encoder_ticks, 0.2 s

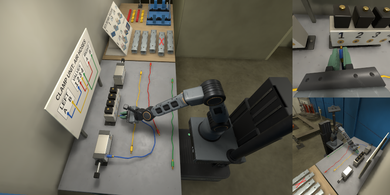R joints -3 18 111 47 -16 125, 640 -4 74, 87 -15 -46, -3 -97 24, 13. Torso joints 356. Base. Camera 467 439 924, 4 -57 -82, -100 -4 -2
2011,2257,3308,2579,1870,3465,13,356,0,0,2048

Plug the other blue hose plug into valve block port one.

2013,2269,3289,2596,1875,3447,0,356,0,0,2048
